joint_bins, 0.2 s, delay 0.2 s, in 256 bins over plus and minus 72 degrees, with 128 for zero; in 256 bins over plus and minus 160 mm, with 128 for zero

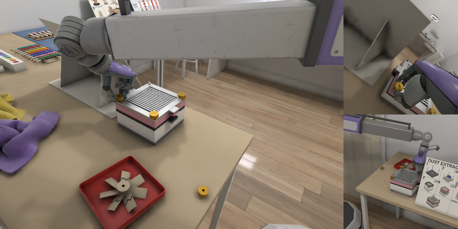R joints -17 82 312 -34 -96 113, 808 114 878, 0 0 -100, -9 -100 0, 17, tips 14 30 121, 23 63 123, 6 62 123, -8 28 64, -17 31 57. Torso joints 695. Base. Camera 391 517 1216, 40 -71 -58, -85 -52 5

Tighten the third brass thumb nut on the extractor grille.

128 128 122 126 131 123 13 126 121 130 128 133 130 128 132 130 128 127 129 128 128 128 128 128 128 128
